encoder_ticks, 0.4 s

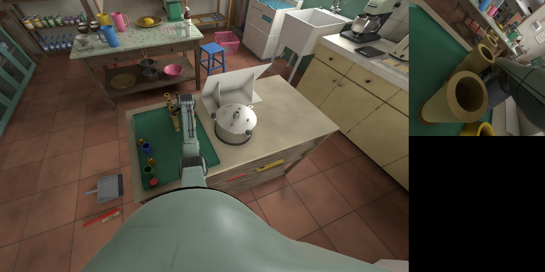R joints 2 36 69 5 -66 -17, 819 7 808, 6 -9 -99, 97 22 3, 30, tips 19 32 148, 31 81 150, 8 80 149, -13 48 80. Torso joints 573. Base. Head -9 54. Camera 102 -12 1544, 58 -10 -81, -16 -99 0
2067,2462,2827,2105,1300,1855,30,19,32,148,31,81,150,8,80,149,-13,48,80,573,0,0,2048,1941,2662

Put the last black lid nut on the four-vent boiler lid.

2067,2461,2828,2105,1300,1855,20,20,37,148,31,75,150,8,75,149,-14,48,80,573,0,0,2048,1942,2662
